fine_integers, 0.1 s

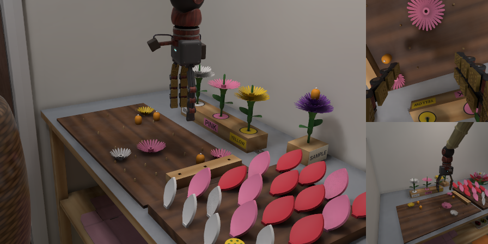R 612 -137 122, 0 0 -100, 59 81 0, 89. Camera -208 -734 489, 75 55 -37, 60 -80 3
61201,-13679,12181,9700,29843,-48,8851

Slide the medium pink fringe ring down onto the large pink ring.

57378,-10807,9505,8891,30149,-13,8851
